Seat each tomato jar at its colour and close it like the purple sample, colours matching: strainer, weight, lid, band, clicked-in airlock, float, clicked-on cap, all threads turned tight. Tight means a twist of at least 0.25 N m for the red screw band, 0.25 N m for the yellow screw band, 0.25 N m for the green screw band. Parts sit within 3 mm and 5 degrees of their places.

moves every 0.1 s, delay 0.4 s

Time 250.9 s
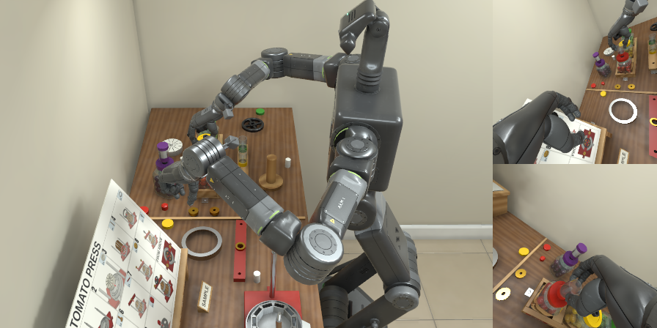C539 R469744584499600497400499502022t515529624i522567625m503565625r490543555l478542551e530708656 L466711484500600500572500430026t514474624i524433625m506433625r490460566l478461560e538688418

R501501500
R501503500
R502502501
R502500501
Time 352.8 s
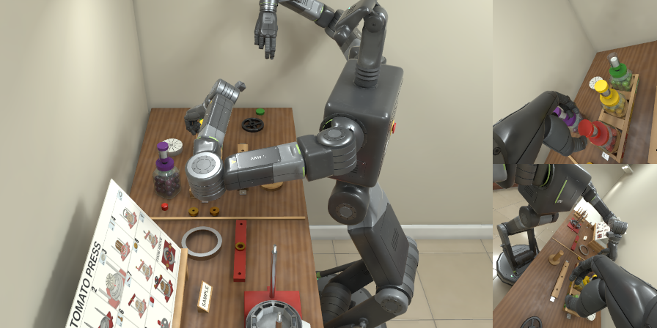C539 R525701660498600500492500400026t515526624i523567625m507567625r490540565l479539559e591688687 L469732583498600500579502439045t516483625i523424625m506424625r490460565l478461558e480699490

hold
hold
hold
hold
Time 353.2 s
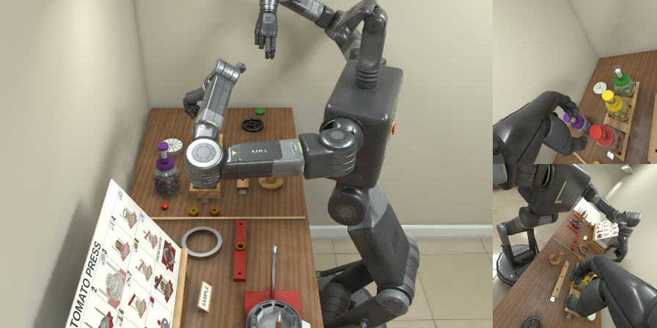C539 R525701660498600500492500400026t515526624i523567625m507567625r490540565l479539559e590689687 L469718583498600500579501439045t516483625i523424625m506424625r490460566l479461559e479691492

hold
B499502496
B496506483
B493512465
B490519448
B488523437
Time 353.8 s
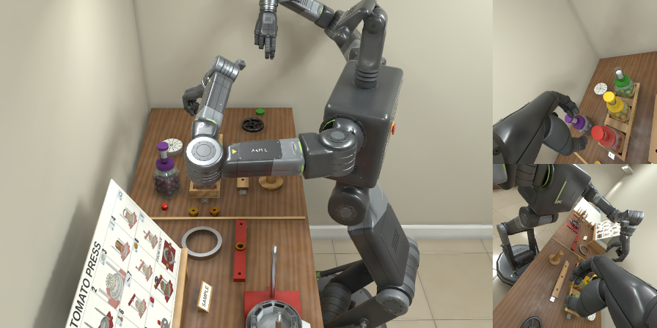C539 R525701660498600500492500400026t515526624i523567625m507567625r490540565l479539559e590689687 L469716583498600500579501439045t516483625i523424625m506424625r490460566l479461559e479690493

B486525432
L500499497 B487524434
B489522441
B492516455
